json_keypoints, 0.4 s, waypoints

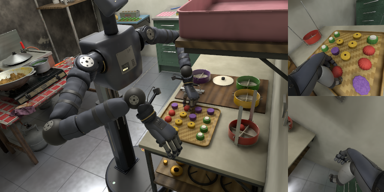R 539 -295 245, 0 0 -100, 100 0 0, 47, tips 15 16 124, 21 78 125, 4 79 125, -12 79 122, -28 81 109. L 349 204 21, -16 -23 -96, -88 47 4, 23, tips 15 -21 124, 15 -73 125, 7 -43 73, -10 -40 65, -22 -39 59. Base. Camera 858 -731 833, -56 62 -55, 79 60 -14
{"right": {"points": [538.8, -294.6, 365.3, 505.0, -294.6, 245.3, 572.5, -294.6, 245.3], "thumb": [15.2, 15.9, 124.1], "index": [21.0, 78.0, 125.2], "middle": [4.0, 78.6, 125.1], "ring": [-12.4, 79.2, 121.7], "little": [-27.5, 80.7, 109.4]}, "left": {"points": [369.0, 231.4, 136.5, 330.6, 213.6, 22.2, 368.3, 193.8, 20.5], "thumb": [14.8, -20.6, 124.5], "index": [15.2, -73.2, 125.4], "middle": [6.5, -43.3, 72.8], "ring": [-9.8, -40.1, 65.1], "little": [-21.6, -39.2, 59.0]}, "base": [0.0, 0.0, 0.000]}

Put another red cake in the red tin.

{"right": {"points": [538.7, -294.8, 365.4, 504.8, -294.8, 245.4, 572.4, -294.8, 245.3], "thumb": [15.3, 15.6, 124.1], "index": [21.0, 78.1, 125.2], "middle": [4.1, 78.6, 124.9], "ring": [-12.5, 79.0, 121.7], "little": [-27.5, 80.6, 109.4]}, "left": {"points": [372.0, 231.7, 161.2, 340.6, 210.1, 46.7, 364.5, 197.7, 45.6], "thumb": [15.3, -25.1, 123.5], "index": [15.6, -68.3, 124.4], "middle": [6.5, -43.4, 68.7], "ring": [-9.8, -40.6, 61.4], "little": [-20.7, -40.2, 55.1]}}
